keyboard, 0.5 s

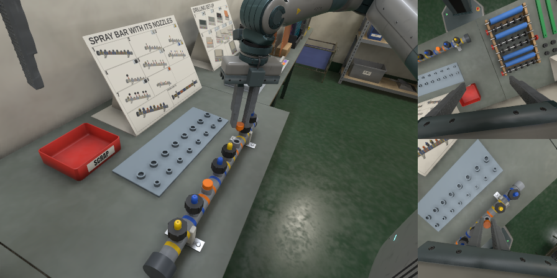R 116 341 520, 0 100 1, 98 -1 19, 21. L -257 151 239, 0 100 0, -63 0 -78, 128. Base. Camera 470, 6 61 79, 99 -10 0

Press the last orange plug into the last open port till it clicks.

R> a1 f1 s1 x21
